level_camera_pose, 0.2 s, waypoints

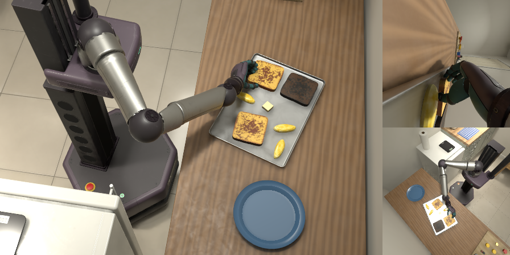R 202 1516 1038, 74 63 24, -26 -6 96, 42, tips 15 17 125, 20 76 126, 4 72 126, -12 72 122, -28 76 109. Base. Camera 2355, -2 88 48, 100 2 0
R550879509574563524474494596042t500500500i500500500m500500500r500500500l500500500 B500500500

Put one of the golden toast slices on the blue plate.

R550879510574563524475493596011t500511500i501487500m500491499r500491500l500489500
